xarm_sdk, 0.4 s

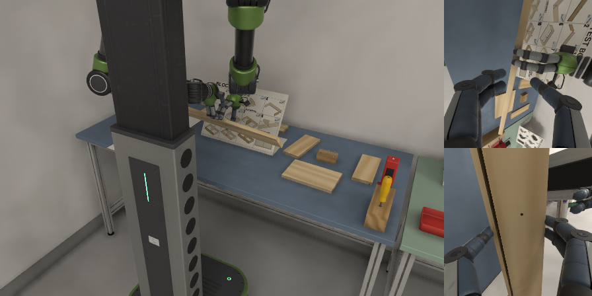R 401 29 194, -77 8 -63, -62 10 78, 78, tips 0 -47 145, 12 48 146, -12 48 146. L 334 11 281, 57 -5 -82, 82 -1 58, 40, tips 0 29 145, 12 -28 146, -12 -28 146. Base. Camera -880 -673 905, 76 42 -50, 48 -88 -1
right.set_servo_cartesian([401.3, 28.8, 194.3, 129.2, -1.5, -97.3])
right.set_gripper_position(524)
right.move_thumb(0.0, -47.2, 144.7)
right.move_index(11.5, 47.7, 146.5)
right.move_middle(-11.5, 47.7, 146.2)
left.set_servo_cartesian([334.0, 10.9, 281.1, 144.8, 2.3, 87.9])
left.set_gripper_position(267)
left.move_thumb(0.0, 29.1, 145.3)
left.move_index(11.5, -27.6, 146.4)
left.move_middle(-11.5, -27.6, 146.4)
base.move(0.0, 0.0, 0.0)

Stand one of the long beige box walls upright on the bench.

right.set_servo_cartesian([401.3, 28.8, 195.2, 129.1, -1.7, -97.3])
right.set_gripper_position(424)
right.move_thumb(0.0, -1.0, 130.8)
right.move_index(11.5, 6.8, 138.1)
right.move_middle(-11.5, 6.8, 138.1)
left.set_servo_cartesian([323.8, -12.6, 268.9, 144.1, -0.2, 80.1])
left.set_gripper_position(269)
left.move_thumb(0.0, 29.4, 145.4)
left.move_index(11.5, -27.6, 146.6)
left.move_middle(-11.5, -27.6, 146.6)
base.move(-0.1, -0.2, 0.0)
